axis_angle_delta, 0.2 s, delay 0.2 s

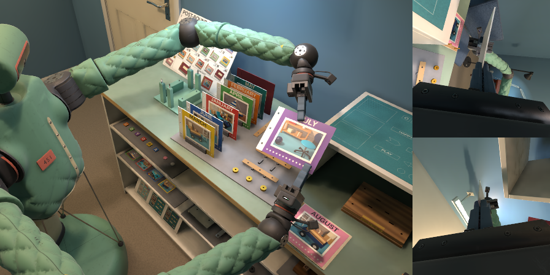R 975 5 1041, 35 74 57, 30 49 -82, 1. L 946 144 1113, 6 -86 -50, -30 -49 82, 1. Base. Camera 822 -704 1758, -14 73 -67, 98 20 1

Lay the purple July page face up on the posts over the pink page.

right position: -0.1 -0.1 0.1; rotation: 0.99 0.10 0.13 0.2; gripper: 0.0
left position: 0.0 0.0 -0.1; rotation: -0.91 0.29 -0.29 0.2; gripper: 3.1
base: 0.0 0.0 0.0
